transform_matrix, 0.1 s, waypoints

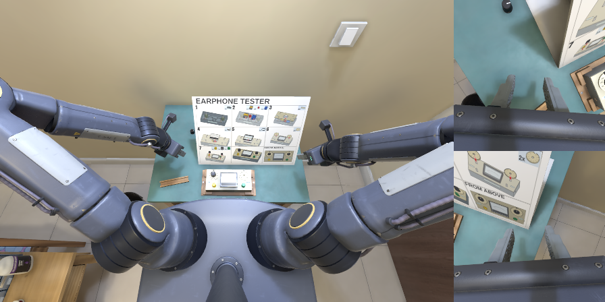R 359 -304 903, 38 18 -91, 41 -91 0, 47. L 385 197 878, 22 -18 -96, -54 -84 3, 43. Base. Head 0 63. Camera 35 0 1563, 45 0 -89, 0 -100 0
right matrix: 0.825 0.415 0.383 0.359 0.375 -0.910 0.176 -0.304 0.422 -0.002 -0.907 0.903; gripper: 0.047
left matrix: 0.813 -0.541 0.216 0.385 -0.512 -0.840 -0.177 0.197 0.278 0.033 -0.960 0.878; gripper: 0.043
base: 0.000 0.000 0.000
head: 0.000 1.099

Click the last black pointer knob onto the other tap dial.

right matrix: 0.822 0.427 0.378 0.359 0.386 -0.904 0.181 -0.305 0.419 -0.003 -0.908 0.903
left matrix: 0.503 -0.848 0.165 0.485 -0.785 -0.528 -0.325 0.187 0.363 0.034 -0.931 0.858
head: 0.004 1.096
